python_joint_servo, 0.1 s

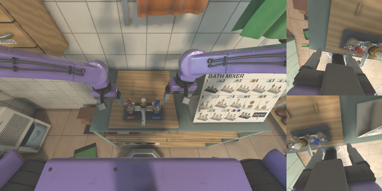R joints 153 36 39 128 -32 -73 79, 378 -151 200, 1 1 -100, 1 -100 -1, 80. L joints 154 31 32 130 -35 -62 75, 374 157 164, 0 0 -100, 0 -100 0, 80. Torso joints 686. Base. Head 0 57. Camera 119 -1 628, 54 0 -84, 0 -100 0
right.servo_j([2.662, 0.634, 0.683, 2.237, -0.558, -1.272, 1.385])
right.gripper.move(0.080)
left.servo_j([2.680, 0.536, 0.552, 2.275, -0.609, -1.076, 1.302])
left.gripper.move(0.080)
torso.move(0.686)
base.move(0.000, 0.000, 0.000)
head.move(0.000, 1.000)

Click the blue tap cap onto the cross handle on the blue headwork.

right.servo_j([2.691, 0.664, 0.657, 2.251, -0.548, -1.301, 1.380])
left.servo_j([2.679, 0.536, 0.552, 2.275, -0.610, -1.075, 1.302])
